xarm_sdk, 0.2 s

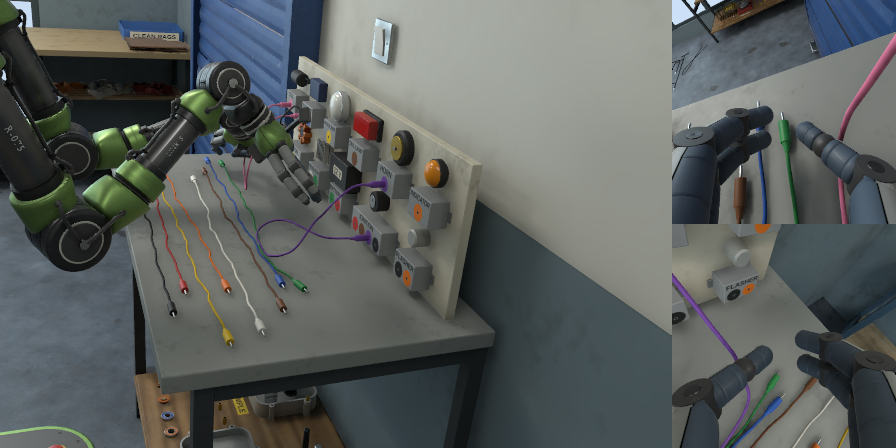R 603 -166 166, 42 -68 -60, -58 -71 41, 19, tips 0 -18 145, 12 18 146, -12 18 147. L 593 434 49, -11 82 -57, 90 -16 -40, 19, tips 0 19 145, 12 -17 147, -12 -18 147. Base. Camera 229 -1190 580, 35 85 -39, 93 -34 9
right.set_servo_cartesian([603.0, -166.4, 166.0, 145.6, -43.7, -13.8])
right.set_gripper_position(128)
right.move_thumb(0.0, -18.2, 145.1)
right.move_index(11.5, 17.7, 146.2)
right.move_middle(-11.5, 17.9, 146.8)
left.set_servo_cartesian([592.5, 434.4, 48.9, -144.8, -46.2, 53.1])
left.set_gripper_position(130)
left.move_thumb(0.0, 18.9, 145.4)
left.move_index(11.5, -17.4, 146.6)
left.move_middle(-11.5, -17.6, 146.6)
base.move(0.0, 0.0, 0.0)

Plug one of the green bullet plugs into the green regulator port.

right.set_servo_cartesian([600.3, -172.6, 133.2, 144.8, -45.0, -32.2])
right.move_thumb(0.0, -18.0, 145.2)
right.move_index(11.5, 17.2, 146.2)
right.move_middle(-11.5, 18.3, 146.9)
left.set_servo_cartesian([592.6, 434.5, 48.6, -144.8, -46.2, 53.0])
left.move_thumb(0.0, 18.7, 145.4)
left.move_index(11.5, -16.6, 146.1)
left.move_middle(-11.5, -18.0, 146.7)
base.move(0.2, 0.0, 0.0)
